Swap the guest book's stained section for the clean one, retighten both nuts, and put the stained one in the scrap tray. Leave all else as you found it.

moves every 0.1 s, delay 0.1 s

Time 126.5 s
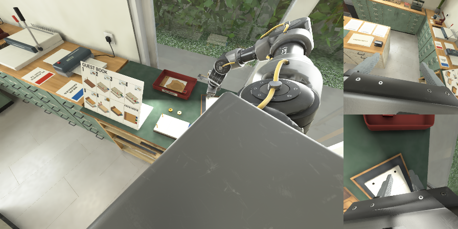C556 R564670405507593535528464589044e594560361 L338535192425556536544500590110e412510112 E454556

R554503467490495501500
R554504466486495502500
R553504466484496502500
R552504466483496502500
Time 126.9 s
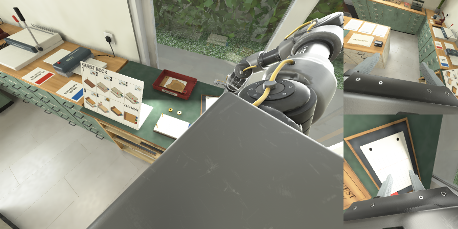C556 R584672392504597523522476595044e607554351 L338535192425556536544500590110e412510112 E454556

R549504468484496502500e512492488
R542504472487496502500e509496490 Le501500501
R533503478490497502500
R520501487494498502500
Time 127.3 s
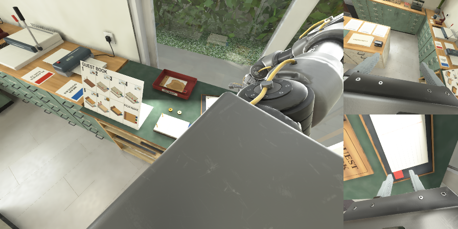C556 R602672381501600505517495598044e612550346 L338534192425556536544500590110e413510112 E454556

R512501492496499501500
hold
hold
hold
